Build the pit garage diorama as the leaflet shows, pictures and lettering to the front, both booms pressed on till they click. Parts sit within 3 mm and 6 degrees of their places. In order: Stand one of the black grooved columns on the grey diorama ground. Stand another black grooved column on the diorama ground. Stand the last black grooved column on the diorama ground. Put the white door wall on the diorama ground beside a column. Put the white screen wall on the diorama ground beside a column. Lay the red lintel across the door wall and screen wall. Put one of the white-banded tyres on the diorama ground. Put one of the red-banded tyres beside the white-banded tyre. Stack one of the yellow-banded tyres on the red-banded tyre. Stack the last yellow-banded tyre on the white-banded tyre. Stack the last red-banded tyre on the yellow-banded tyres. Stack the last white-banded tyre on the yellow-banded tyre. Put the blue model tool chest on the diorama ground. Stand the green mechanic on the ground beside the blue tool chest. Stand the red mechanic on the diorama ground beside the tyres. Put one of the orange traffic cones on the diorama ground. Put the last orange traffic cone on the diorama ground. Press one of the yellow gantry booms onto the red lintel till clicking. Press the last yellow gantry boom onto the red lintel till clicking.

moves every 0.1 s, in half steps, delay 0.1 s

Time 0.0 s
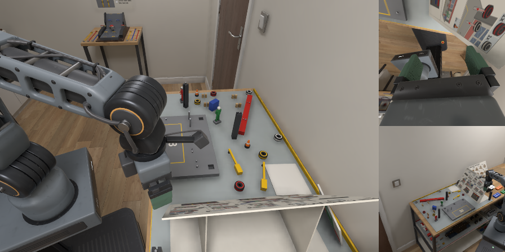C542 R484591305500600500545500411094e402528322

hold
R500496500
R500484500e500484500
R500468500e500466500
R500454500e500456500
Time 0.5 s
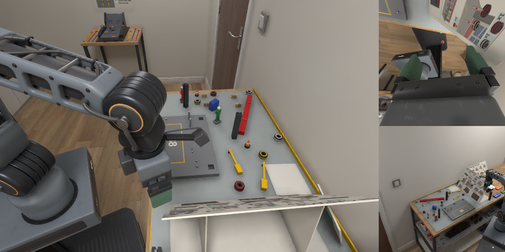C542 R484588305500600500545500411094e402527322

R500446500e498456501
R500448500e498458501
R500456500e500460500
R500464500e500460500
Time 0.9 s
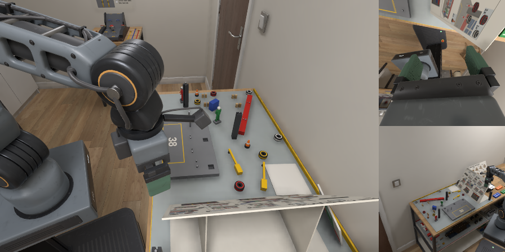C542 R484577305501600500545500411094e401518323

R500462500e500460500
R500460500e500460500
R500462500e500460500
R500472500e502460499
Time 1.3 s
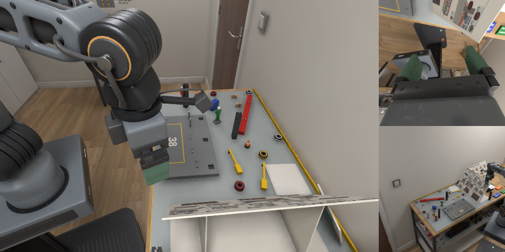C542 R484568305501600500545500411094e401509323

R500486500e502472499
hold
hold
hold
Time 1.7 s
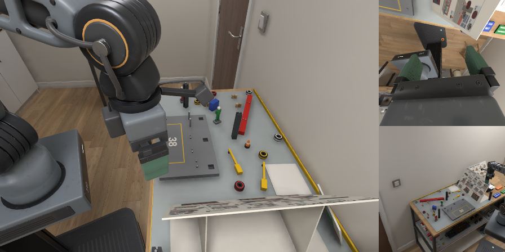C542 R484566305500600500545500411094e402503322

hold
hold
B504500493
B512500479
B521499461
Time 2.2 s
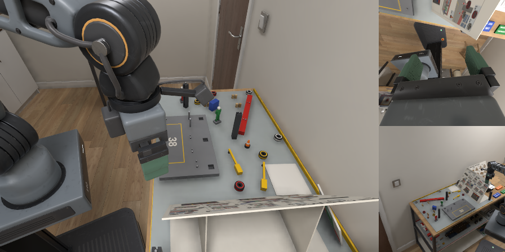C542 R484566305501600500544500410094e402503323

R504502500 B529499446
B535498438
B538498434
B537498434
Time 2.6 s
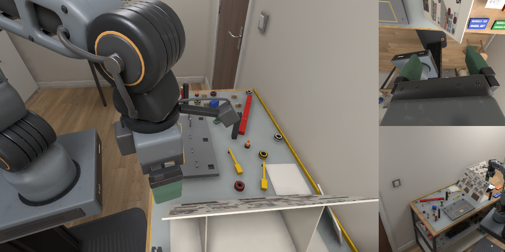C542 R492566294501600500531500405094e414503324

B534498440
B528498450
B520499465
B511500484
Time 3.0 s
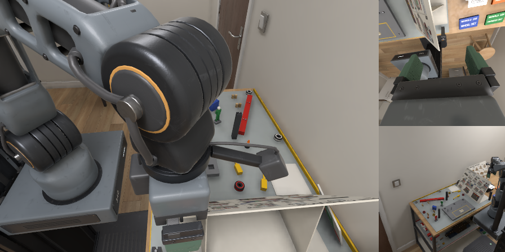C542 R500566279500600500512500401094e428503323

R496498502
hold
hold
R502500499
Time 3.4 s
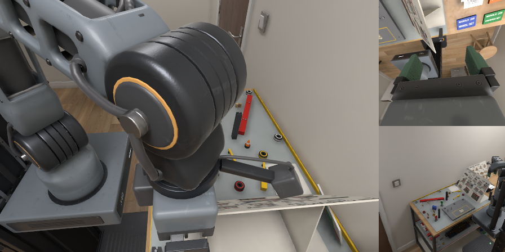C542 R501566277500600500510500400094e430503322

hold
hold
R497502499500498500460
R487508498504488500460
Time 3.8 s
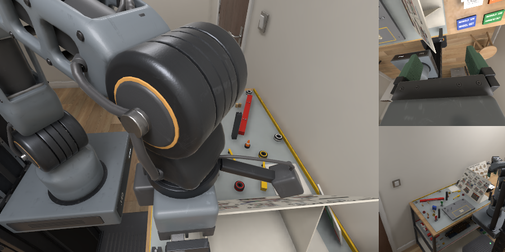C542 R501566277500600500510500400094e430503322

R475518496508476498460
R463536491512460498460
R457554487519446497460
R461566487522438495466
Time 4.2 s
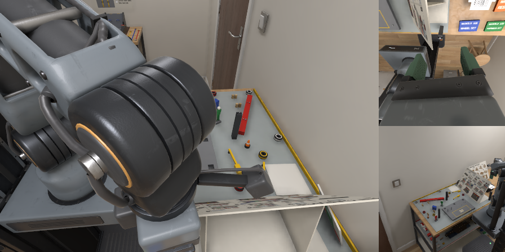C542 R495572275501600507533507406070e429503323

R467570486524436489500
R474568487524434485500
R479570487522434481500
R483572489521436477500
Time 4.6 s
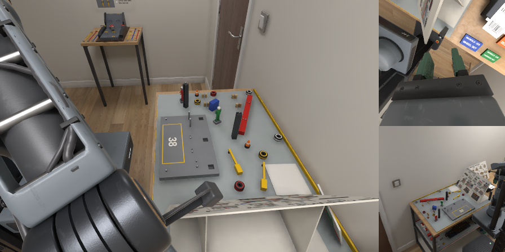C542 R488587273502597526574516434040e433504317

R485574494521438472500
R489580501521440472500
R497580506520446475500
R502564512517458481500
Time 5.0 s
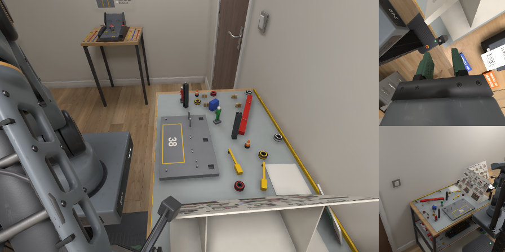C542 R485604272505590543597506476040e440507306

R506542515509472488500
R504520511503486494500
hold
hold
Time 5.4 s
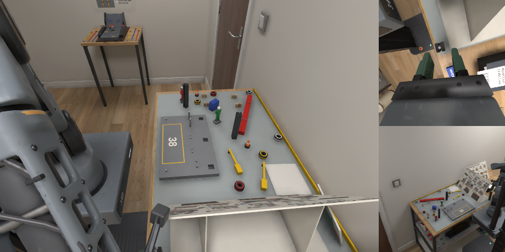C542 R486612274503587549600500494040e445511299

R500500500
R501502502
R499512507500496500500
R497524515500494500500
R498534522500494500500
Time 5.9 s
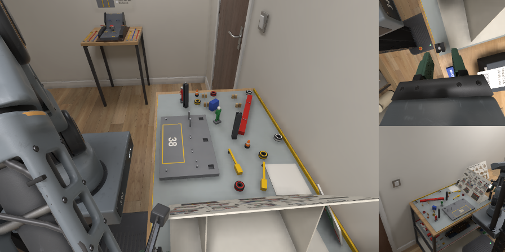C542 R486613275503587549600499495040e446512299

R501538522
R500536521
R500530516
R501522513
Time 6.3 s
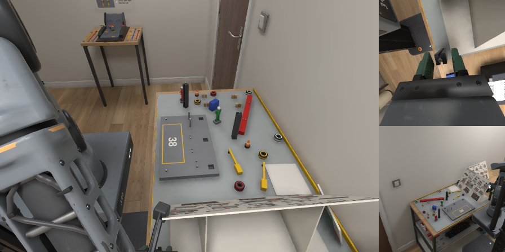C542 R486621280501587550600500498040e449513297

R500516509
R500508504
hold
hold
